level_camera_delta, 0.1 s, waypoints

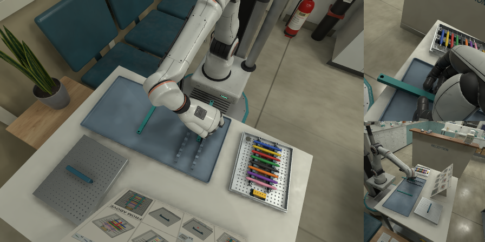R 118 667 353, 11 96 25, 91 0 -41, 6, tips 25 47 154, 25 87 157, 9 62 105, -14 57 94, -31 56 84. Base. Camera 682, 4 88 47, 100 -4 0

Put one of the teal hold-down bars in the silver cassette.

R501499500500500500495t500504501i501495500m500500500r500500499l500500500 B500500500
